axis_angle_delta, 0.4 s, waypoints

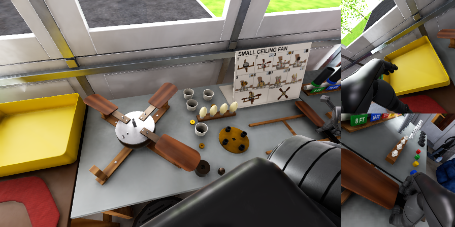R 47 -889 5, 8 -2 -100, -27 -96 0, 15, tips 16 23 106, 18 64 107, 6 43 73, -10 40 65, -22 39 59. L 444 349 326, 0 0 -100, -100 0 0, 96, tips 15 12 123, 21 -106 124, 4 -106 125, -13 -107 122, -28 -104 102. Base. Head -28 52. Camera 57 -37 648, 54 -29 -79, -47 -88 0

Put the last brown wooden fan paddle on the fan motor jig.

right position: 0.0 0.0 2.1; gripper: 0.0; thumb: 0.1 1.3 -0.3; index: 0.2 -1.2 -0.5; middle: 0.0 0.0 -0.4; ring: 0.0 0.0 -0.4; little: 0.1 0.1 -0.3
left position: 0.0 0.0 0.0; rotation: -0.62 0.73 0.29 0.1
head: 0.1 -0.1
